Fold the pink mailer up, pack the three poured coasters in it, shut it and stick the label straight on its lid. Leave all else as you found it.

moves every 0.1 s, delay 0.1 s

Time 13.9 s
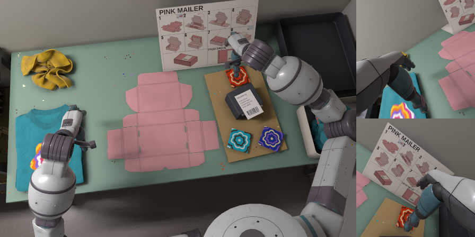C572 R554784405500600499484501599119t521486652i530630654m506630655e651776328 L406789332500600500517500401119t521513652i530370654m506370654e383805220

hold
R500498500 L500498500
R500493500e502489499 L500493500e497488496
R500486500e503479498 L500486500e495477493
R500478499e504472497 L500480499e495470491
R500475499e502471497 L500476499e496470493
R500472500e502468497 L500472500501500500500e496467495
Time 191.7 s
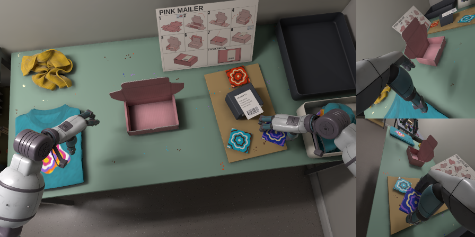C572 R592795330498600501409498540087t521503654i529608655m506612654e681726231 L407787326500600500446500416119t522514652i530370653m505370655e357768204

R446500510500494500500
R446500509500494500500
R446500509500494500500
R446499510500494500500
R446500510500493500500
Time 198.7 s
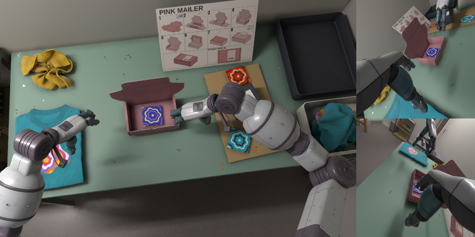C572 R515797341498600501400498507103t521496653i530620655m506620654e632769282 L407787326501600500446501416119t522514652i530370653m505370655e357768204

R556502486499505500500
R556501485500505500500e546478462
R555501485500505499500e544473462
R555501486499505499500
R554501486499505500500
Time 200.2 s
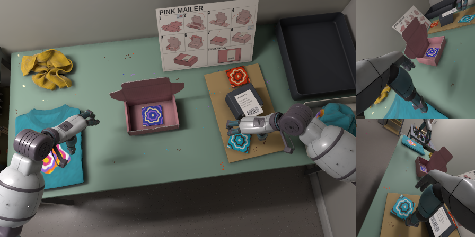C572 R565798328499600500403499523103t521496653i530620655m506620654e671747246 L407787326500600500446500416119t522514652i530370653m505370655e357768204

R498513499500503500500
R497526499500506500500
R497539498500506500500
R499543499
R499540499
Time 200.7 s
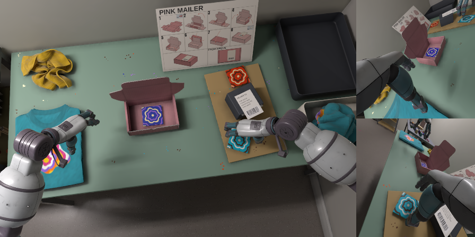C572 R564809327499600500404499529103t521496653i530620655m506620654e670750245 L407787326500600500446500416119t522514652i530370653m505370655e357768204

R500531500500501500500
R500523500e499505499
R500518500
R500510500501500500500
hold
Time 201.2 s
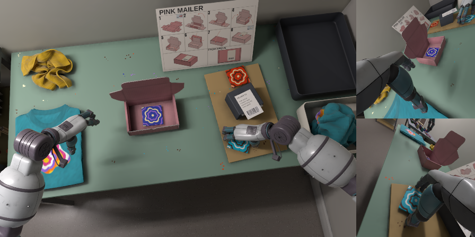C572 R564823328498600500405498530103t521496653i530620655m506619654e669755244 L407787326500600500446500416119t522514652i530370653m505370655e357768204

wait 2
Rt500503500m500498500
Rt500506500i500497499m500495500
hold
Rt500508501i500496500m500494501
Rt500508501i500494501
Ri500494500m500495500
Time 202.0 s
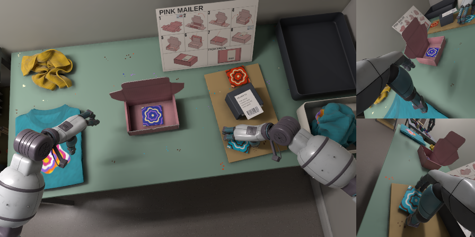C572 R564823327499600501405498530099t521498653i530616654m506618654e669755243 L407787326500600500446500416119t522514652i530370653m505370655e357768204

hold
Rt500507500i500496500m500495500
Ri500494500m500495500
hold
Rt500502500i501500500m500495500
Ri500501500m500495500
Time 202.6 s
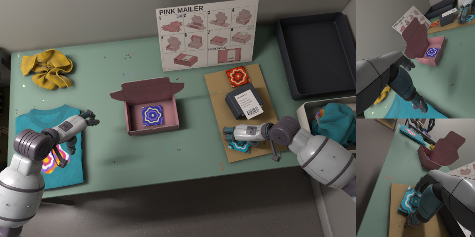C572 R564823327499600501405499530089t521501652i530609654m506612654e669755244 L407787326500600500446500416119t522514652i530370653m505370655e357768204

Rm500495500
Rm500495500
Rm500495500
hold
Rm500495500
Rt501507501i500497500m500499500
Rt501512501i500494500m500498500
Rt501516501i500492500m500496500
Rt501516501
Ri500492500m500495500
hold
hold
Rt502515501
hold
hold
Rt501513500
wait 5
R500502500
R500501500
R500499500
R500497500
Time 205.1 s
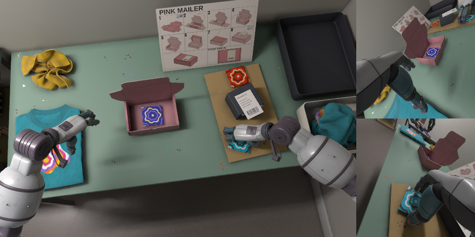C572 R564823327499600501405499530085t521502653i530607654m506609654e669755244 L407787326500600500446500416119t522514652i530370653m505370655e357768204

R500494500
R500492500
R500490500
R500489500
R500492500
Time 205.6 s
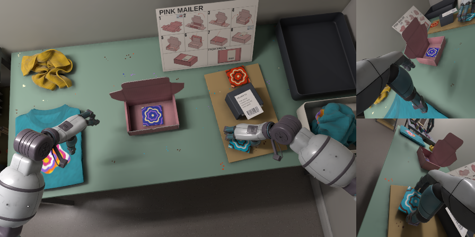C572 R564819327499600501405498530085t521502653i530608654m506608654e669754244 L407787326500600500446500416119t522514652i530370653m505370655e357768204

hold
hold
hold
R500487500
R500473500
R500459500
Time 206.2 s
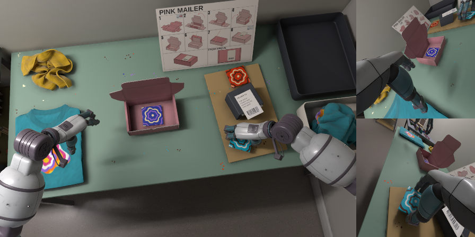C572 R564815328499600501405498530085t521502653i530608654m506608654e670752244 L407787326500600500446500416119t522514652i530370653m505370655e357768204

R497454500
R486456504500498500500
R472465508500496500500
R458481512499495500500
R451493514499495500500e465527541
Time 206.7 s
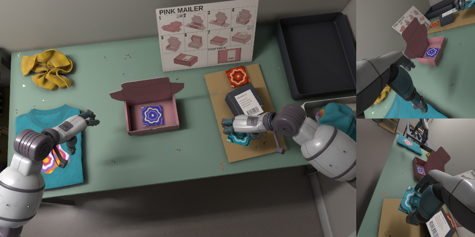C572 R556795329498600501404498527085t521502653i530608654m506608654e668750249 L407787326500600500446500416119t522514652i530370653m505370655e357768204

R447500515500494500500e461527542
R447499515501494500500e459523541
R447500513500494500500
R447499513500494501500
R447500514500494501500
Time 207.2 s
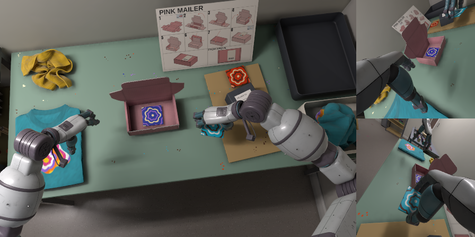C572 R529794337499600500401499517085t521502653i530608654m506608654e648763271 L407787326500600500446500416119t522514652i530370653m505370655e357768204

R447500514501494500500
R447499514501494500500
R447499514501494500500
R448499514500494500500
R448500514500494500500
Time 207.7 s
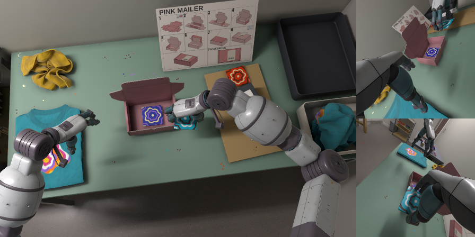C572 R502794344499600499400499505085t521502653i530608654m506608654e623769288 L407787326500600500446500416119t522514652i530370653m505370655e357768204

R447500514501494501500
R448500513501494501500e452497522
R449503514501494501500e452495520
R454506516501495500500
R469516515501497500500
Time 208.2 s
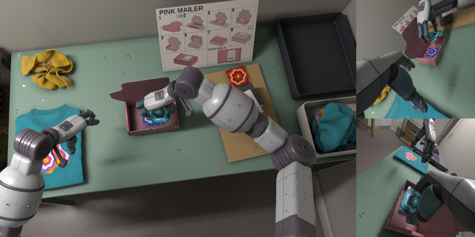C572 R475795352498600499400498494085t521502653i530608654m506608654e597769301 L407787326500600500446500416119t522514652i530370653m505370655e357768204

R486522513
R498518508
hold
R501499500
hold
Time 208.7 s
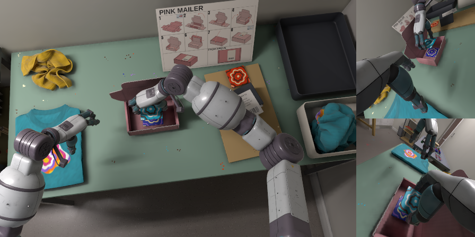C572 R470802357498600500400498493085t521502653i530608654m506608654e588770303 L407787326500600500446500416119t522514652i530370653m505370655e357768204

hold
hold
hold
hold
R501511500
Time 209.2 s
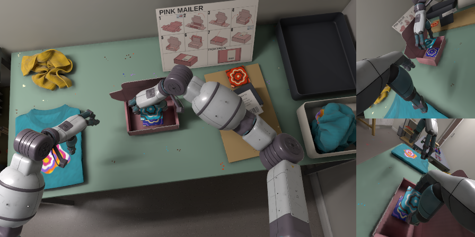C572 R470802357498600500400498493085t521502653i530608654m506608654e588770303 L407787326500600500446500416119t522514652i530370653m505370655e357768204

R501524500
R501535500
R500535501
R501531500
R500522499
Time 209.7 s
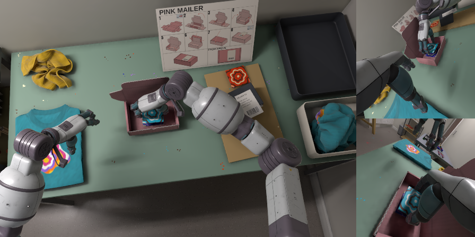C572 R470816357498600500400498493085t521502653i530608654m506608654e587775300 L407787326500600500446500416119t522514652i530370653m505370655e357768204

R500517499
R500514500
R500508500
R500503500
hold
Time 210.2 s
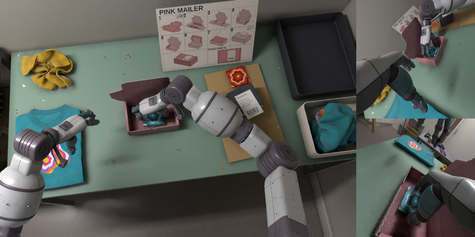C572 R470823357498600500400498493085t521502653i530608654m506608654e587778297 L407787326500600500446500416119t522514652i530370653m505370655e357768204

R500500500500499500500
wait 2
Rt501510500i500494500m500497500
Rt500503500i500498500m500499500
Rt500499500i500501500m500501500
hold
Rt500499500i500501500m500501500
Rt500499500m500501500
Rt500497500i500503500m500503500
Rt500494500i500508500m500507500
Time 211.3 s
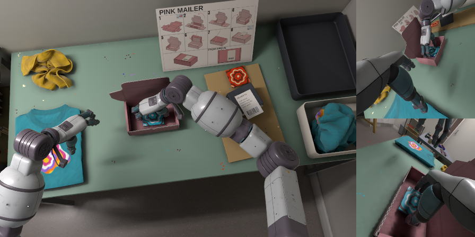C572 R470823357498600500400498492089t521500653i530610654m506610654e587778297 L407787326500600500446500416119t522514652i530370653m505370655e357768204

Rt500493500i500510500m500510500
Rt500496500i500508500m500508500
Rt500500501
hold
hold
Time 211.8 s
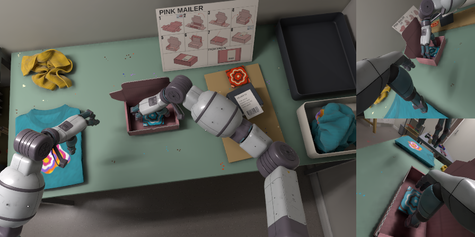C572 R470823357498600500400498492107t521493653i530621654m506621654e587778297 L407787326500600500446500416119t522514652i530370653m505370655e357768204

hold
hold
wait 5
R501486498i500499500
R501471496t500504501i500496501m500498500e507489507
R503456495t500501500i500499500m500499500e509483510
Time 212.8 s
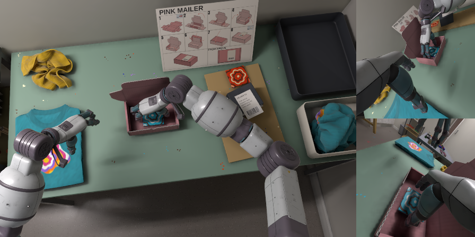C572 R470819356498600500400498492106t521495654i530621654m506621654e587778298 L407787326500600500446500416119t522514652i530370653m505370655e357768204

R506452493t500501500i500498500e511482509
R518454495500501500500t500506501i500495501m500498501e519483505
R532463497499502500500t500499499i500501500m500499500
R545479500499503500500t500498499
R552490503499503500500t500497499
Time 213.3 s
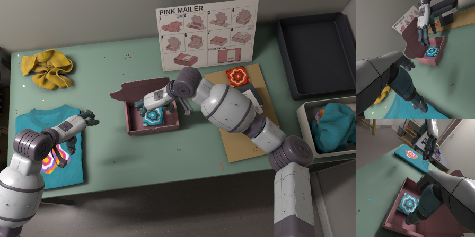C572 R479798354498600500400498494100t521498654i530618655m506619655e596770301 L407787326500600500446500416119t522514652i530370653m505370655e357768204

R555498504499503500500m500501500
R555499504499503500500
R555500504500503500500
R554500504500503499500e541492482
R554499508500503499500e537490484
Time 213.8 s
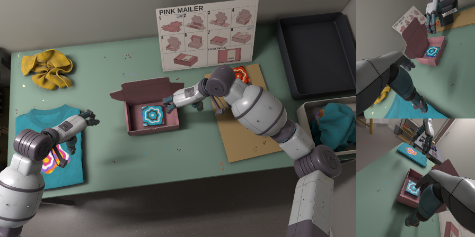C572 R507796355498600501400498499103t521496653i530620655m506620655e617769292 L407787326501600500446500416119t522514652i530370653m505370655e357768204

R553500512499503500500e532490485
R551501519499503500500
R548501525499504500500
R542502532500504499500
R539502537500504499500
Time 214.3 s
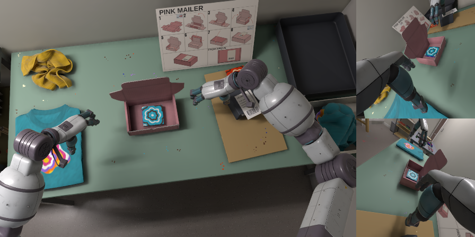C572 R534796364497600500400497506103t521496653i530620655m506620655e633764285 L407787326500600500446500416119t522514652i530370653m505370655e357768204

R536502541500504499500
R535502542500504499500
R534502542500504499500
R534502542500504500500
R534503542501505500500e490488514
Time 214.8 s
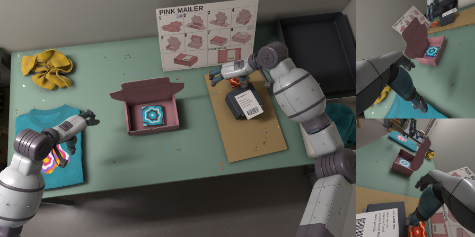C572 R553797385498600499401498512103t521496653i530620655m506620655e631760288 L407787326500600500446500416119t522514652i530370653m505370655e357768204

R533502541501504499500e489486515
R529501536501504499500
R522502528
R512501517501502499500
R504500506
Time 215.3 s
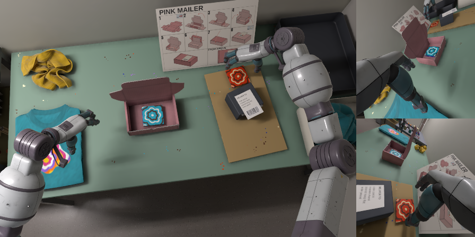C572 R567798403497600500402497519103t521496653i530620655m506620655e625755295 L407787326500600500446500416119t522514652i530370653m505370655e357768204

hold
hold
hold
hold
hold
R500504500500492500500
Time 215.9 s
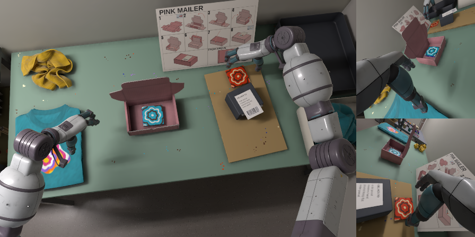C572 R568798403498600500402498519103t521496653i530620655m506620655e625754296 L407787326500600500446500416119t522514652i530370653m505370655e357768204

R499508500500484500500
R498510500500480499500
R498511500500480499500
R498511500500480499500
R499514500500481499500
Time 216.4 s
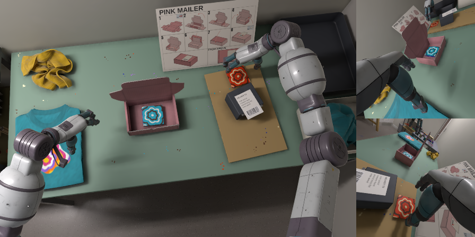C572 R567802403498600501400498491103t521496653i530620655m506620655e617753301 L407787326500600500446500416119t522514652i530370653m505370655e357768204

R499523500500483499500
R499532500499486499500
R499536500499492499500
R500532500
R501527499
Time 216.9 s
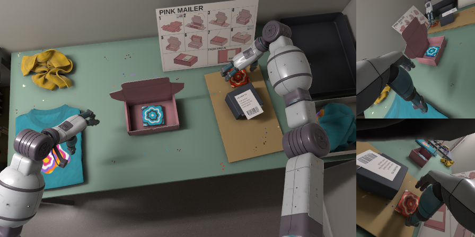C572 R567816403499600500405499468103t521496653i530620655m506620655e603751308 L407787326500600500446500416119t522514652i530370653m505370655e357768204

R500520500
R500511500
R500504500
hold
hold
Rt500502500i500498500m500498500
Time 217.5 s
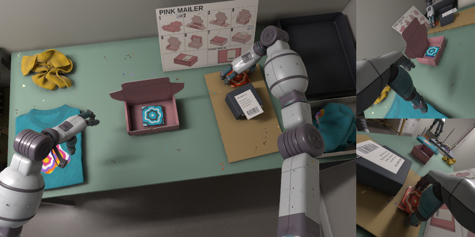C572 R567823403498600500405498468103t521496653i530620655m506620654e599753308 L407787326500600500446500416119t522514652i530370653m505370655e357768204

Rt500505500i500495500m500495500
hold
Rt500506500i500495500m500494500
Rt500506500i500495500
Rt500507500i500495500m500494501
Rt500507501i500495500m500494501
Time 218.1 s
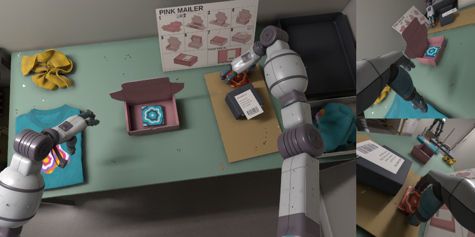C572 R567823403499600500405499468094t521500653i530613655m506617654e599753308 L407787326500600500446500416119t522514652i530370653m505370655e357768204

Rt500507500i500495500
Rt500502500i500501500
Rt500501500i500501500
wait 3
Rm500495500
hold
Rt500505501i500497500m500499500
Rt500510501i500494500m500498500
Rt500514500i500492500m500496500
hold
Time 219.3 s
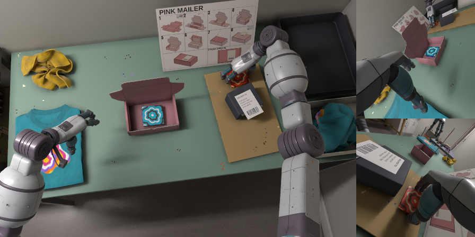C572 R567823403499600500405499468089t521504653i530611654m506615654e599753308 L407787326500600500446500416119t522514652i530370653m505370655e357768204

Rt501513500i499492500m500495500
Rt501513500i499490500m500494500
Rt501514500
hold
Rt502514500
Ri500493500m500497500
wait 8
R500502500
R500501500
R500499500
R501497500
R501494500
